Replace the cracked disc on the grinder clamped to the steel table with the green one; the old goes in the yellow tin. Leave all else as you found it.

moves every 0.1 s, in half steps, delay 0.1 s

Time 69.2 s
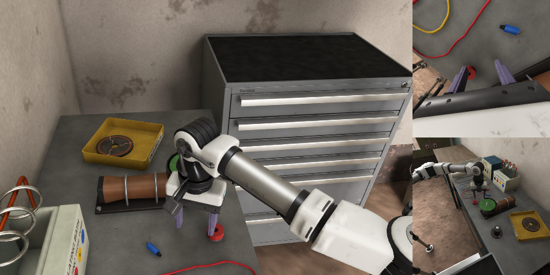C535 R501641373500600499402500522061e575594324

R525502509500466500500
R518502504500478500500e506512494
R508500502500490500500e502510495
hold
hold
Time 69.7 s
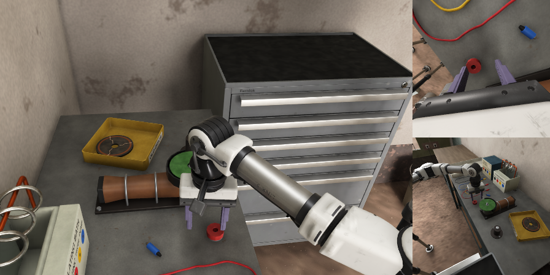C535 R506641375499600500400499500061e578596321

R500498500
R503500501
R511502503502498499500
R520500507
R525500509
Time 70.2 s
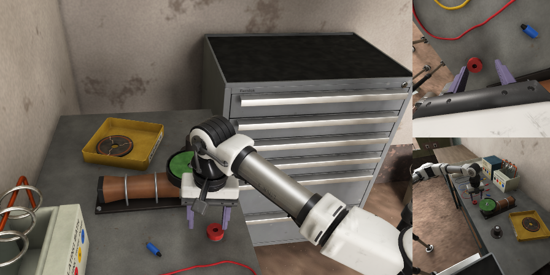C535 R507641375500600500400500499061e578596321

R524500507
R516500505500498500500
R505500502
hold
hold
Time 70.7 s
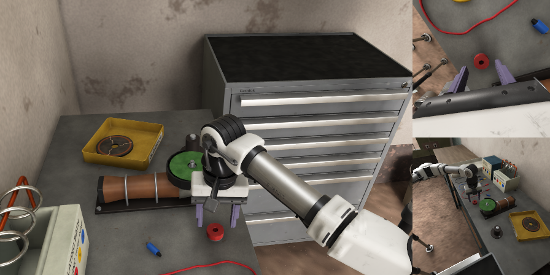C535 R511641376499600500400499499061e580596319

R500510500499502498500
R500522500499502498495
R498528501
R497528499500500500490
R499524498
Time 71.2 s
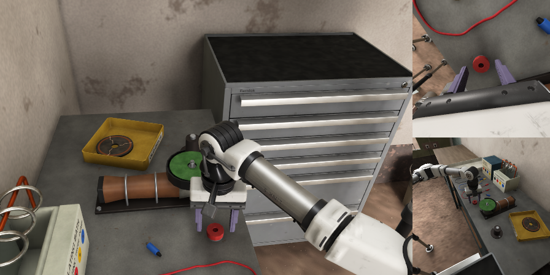C535 R511646376500600500400500499061e580598319

R500522500
hold
R500504500
R500500500
R500500500500500500484
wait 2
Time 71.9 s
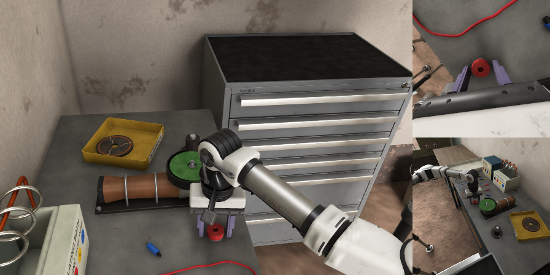C535 R511649376500600500400500499051e580600319

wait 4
R500500500500500500495
hold
hold
R500484500
R500466500500498500500
R500438500500494500500
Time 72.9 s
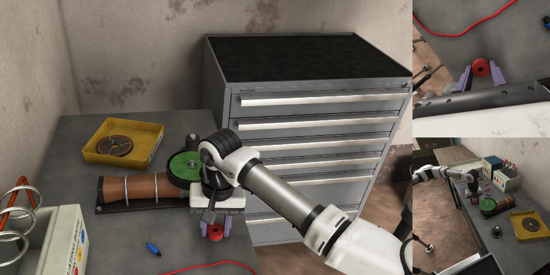C535 R511648376500600500400500499038e580599319

R498416501500492500500e496434502
R497398504500490500500e497410506
R493394513500486500500e492396518
R482416542500478500500e477414537
R465436571500472500500e455434560
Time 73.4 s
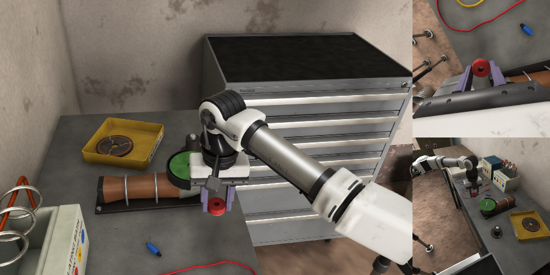C535 R510627377500600500400500491038e579582321

R456466592500470500500e440466575
R454488600500470500500e437488581
R456500596500470500500
R461504584499472503500
R472512558499476503500
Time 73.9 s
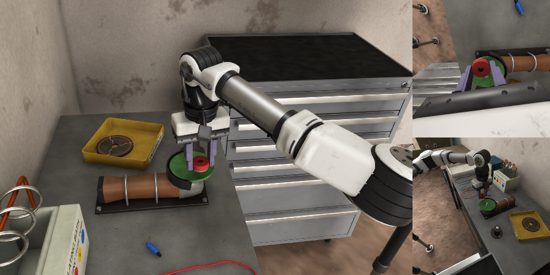C535 R500618400501600500406501466038e566573340

R485520531501482502500
R495518512502490499500
R499506503500496500500
hold
hold
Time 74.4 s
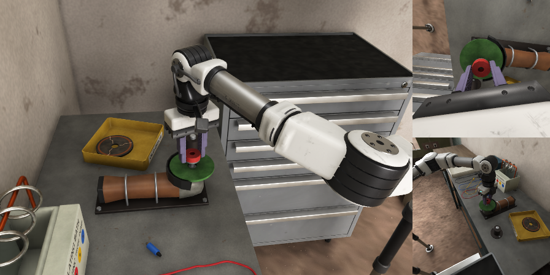C535 R496621408501600500412501453038e561574347

hold
hold
R499502498500496500500
R499506498500494500500
R499508498501494502500
R500508500501494502500
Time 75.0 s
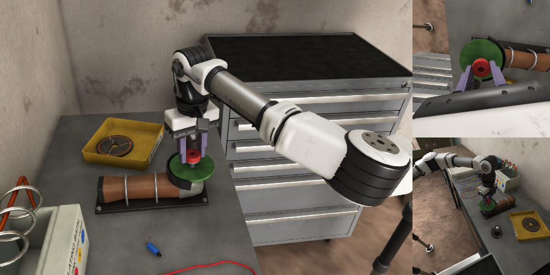C535 R496621408501600500413500451038e561574346

R500508500
R500510500
R500510500
R499510498
R499506498
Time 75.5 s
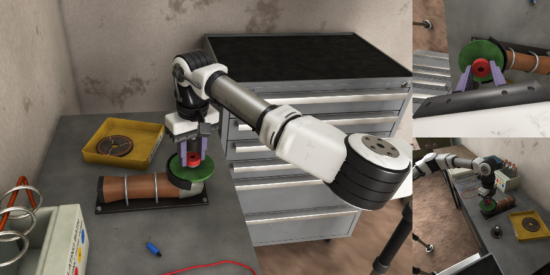C535 R496624408500600500414500449038e562575346

hold
hold
R499504498500546500506
R499504498500592500500
R499504498500616500500
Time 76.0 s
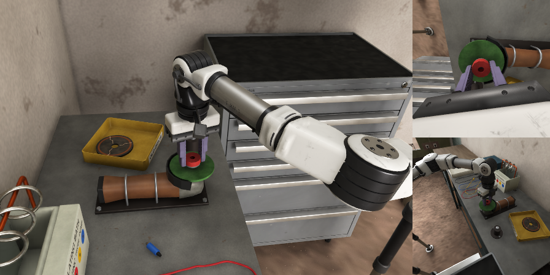C535 R497624408500600500409500458038e561575346

R499504498500618500500
R497504499502618499500
R497504499502618499500
R496504497502618499500
R496504497502616499500e497516499
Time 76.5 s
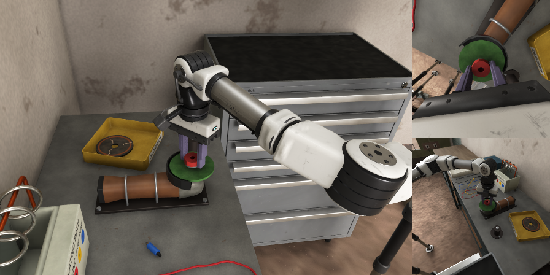C535 R497624408500600500424500565038e561577345

R497504499502616499500
R497504499501618497500
R496504500501618497500
R496504500502618499500
R496504500502618499500
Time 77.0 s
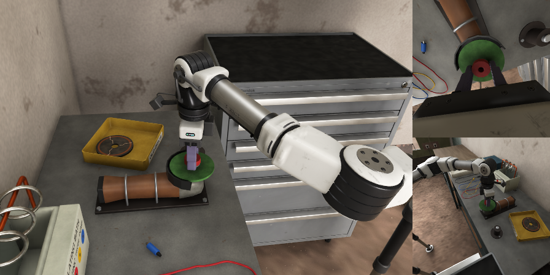C535 R497624408500600500518500598038e561580345

R496504500502618499500
R496504500502618499500
R496504502502618499500e496516502
R496504502501618497500
R496504502501618497500
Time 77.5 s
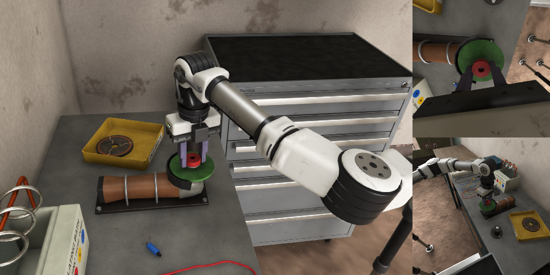C535 R497624408499600500594501534038e560582345

R496504502501618497500
R498504501501618497500
R498504501501618497500
R499504503501618497500
R499504503499618498500
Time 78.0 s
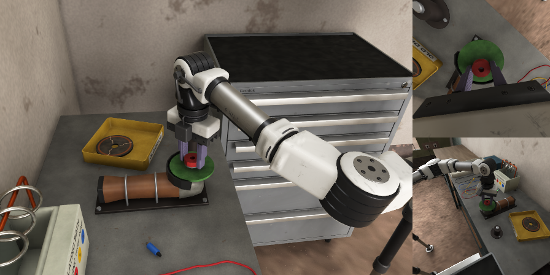C535 R496624408499600501576501435038e560583345

R499504503499618498500
R498504501499618498500e501490502
R500504500499618498500
R500504500499618498500
R500504500499610498510
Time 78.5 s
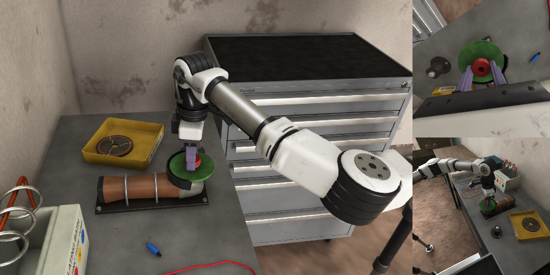C535 R496624408499600501482501402038e560582345

R500504500499580498508
R500504500499546498500
R500504500499514498500
R500504500497488499500
R500500500498446501500
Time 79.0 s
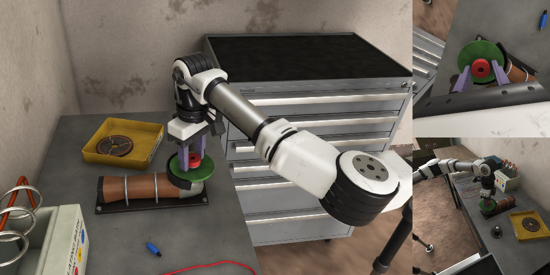C535 R496625408500600501438501421046e560583345

R500500500500408500500
R500500500500388500500
R500500500500384500500
R500498500500384500500
R499500498500384500500
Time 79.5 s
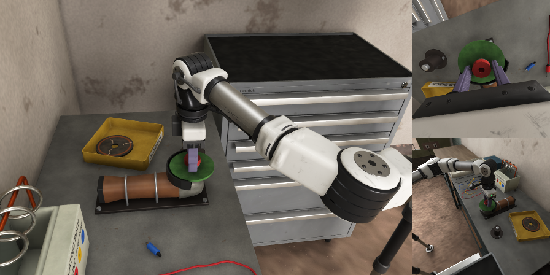C535 R496625408500600500520500402046e560581345

R500500500500384500500
R500500500500384500500
R500500500498384501500
R500500500498384501500
R501500502500384500500
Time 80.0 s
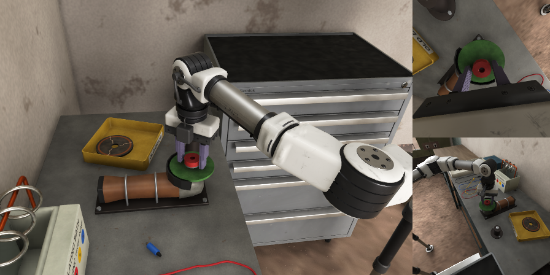C535 R496625408500600500595500468046e561579345

R500500500500382500500
R499500498500382500500
R500498500500384500500
R500498500500384500500
R500500500498384501500
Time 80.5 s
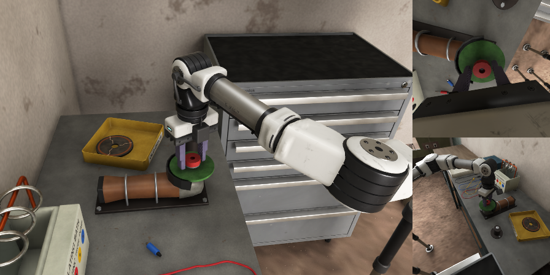C535 R496625408500600501575499566046e561576346

R500500500498384501500
R501500502498384501500
R500500500500384500500
R500500500500384500500e504494498
R500498500501384502500
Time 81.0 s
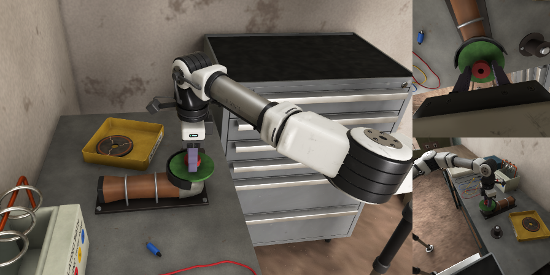C535 R496625408500600500481500598046e562572346

R500500500498384501500
R500500500498384501500
R500500500500384500500
R500500500500382500500
R499500498500382500500
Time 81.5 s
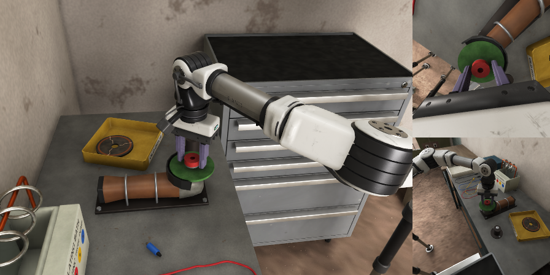C535 R496625408500600500406500533046e563568346

R500500500500384500500
R500498500498392501489
R501498502500426500500
R500500500500466500500
R501502497500490500500
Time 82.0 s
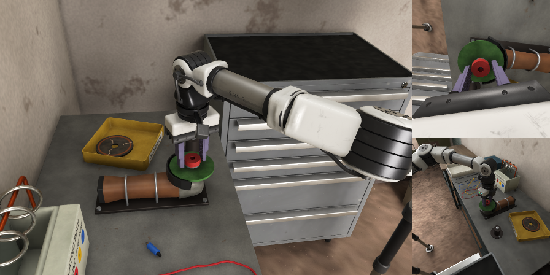C535 R496625408500600500413500450046e564563348

hold
R499500498
hold
R499500498500500500495
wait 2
R499500498500546500500
R499500498500592500500
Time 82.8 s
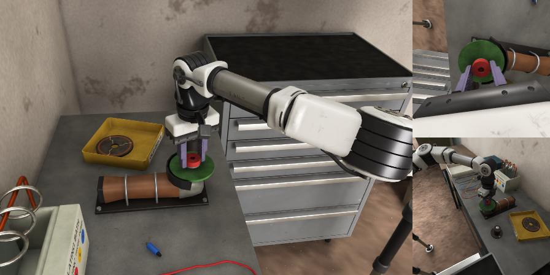C535 R497625408500600501414500448039e564563348

R499500498500614500500
R499500498500616500500
R497500499500618500500
R497500499500618500500
R496500497502616499500
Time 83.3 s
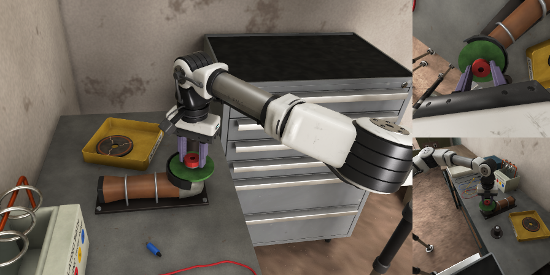C535 R497625408500600500412500548039e563567346

R496500497502616499500
R496500497500616500500
R497500499500616500500
R496500500500616500500
R496500500500618500500
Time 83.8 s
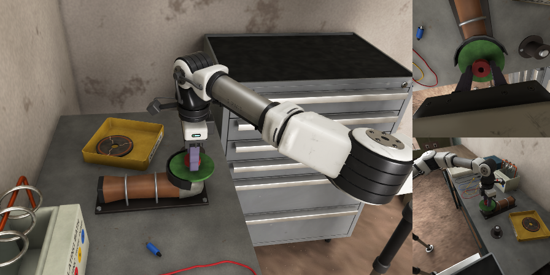C535 R497625408500600500496500600039e562572346

R496500500500618500500
R496500500500616500500
R496500500502616499500e496520500
R496500502502616499500
R496500502502616499500
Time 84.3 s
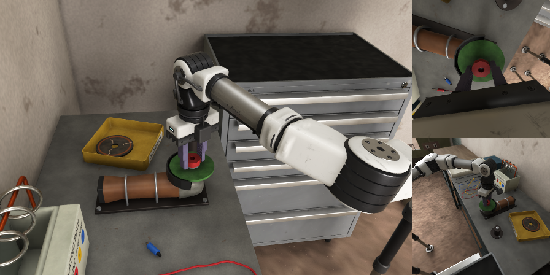C535 R497625408500600500584500554039e562575345

R496500502502618499500
R496500502502618499500
R498500501501616497500
R498500501501616497500
R498500501501618497500
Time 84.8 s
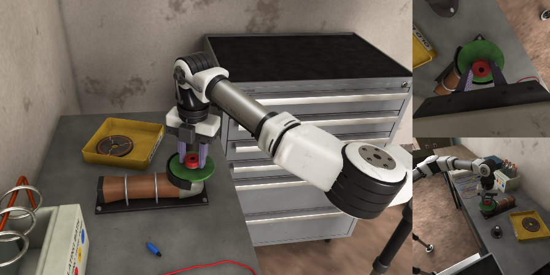C535 R497625408499600500590501456039e561578345

R498500501501618497500
R498500501499616498500
R498500501499616498500
R498500501499616498500
R500500500499616498500
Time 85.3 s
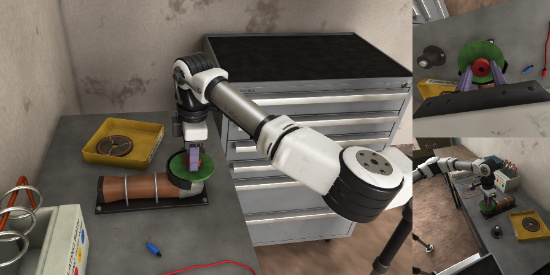C535 R496625408500600501507501400039e561580345

R500500500499610498510
R500500500499580498507
R500500500500544500500
R500500500500514500500
R500500500500488500500
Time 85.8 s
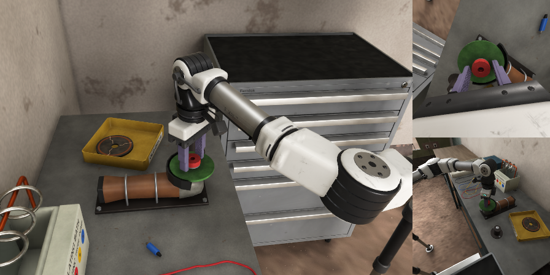C535 R496625408500600501441500419046e560581345

R500500500499446498500
R500500500497408499500e499500503
R500500500498388501500
R500500500500384500500
R500500500500382500500
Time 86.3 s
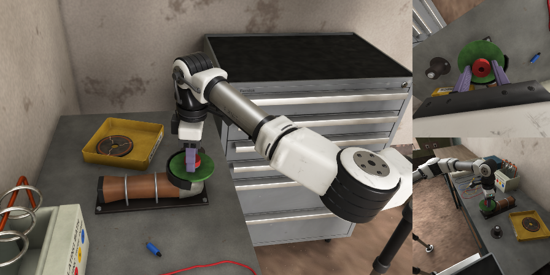C535 R496625408500600500503500400046e560581346

R500500500500382500500
R500500500498384501500
R500500500498384501500
R500500500500384500500
R500500500501384502500
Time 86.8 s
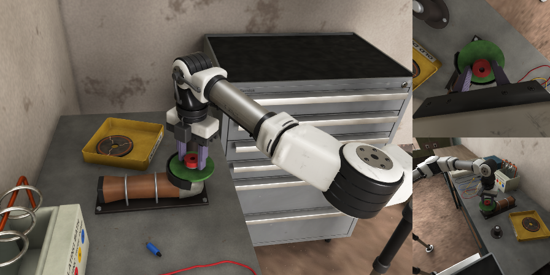C535 R496625408500600500588500453046e561579346

R500500500500384500500
R500500500500384500500
R500500500498384501500e502498499
R500500500498384501500
R501500502500384500500
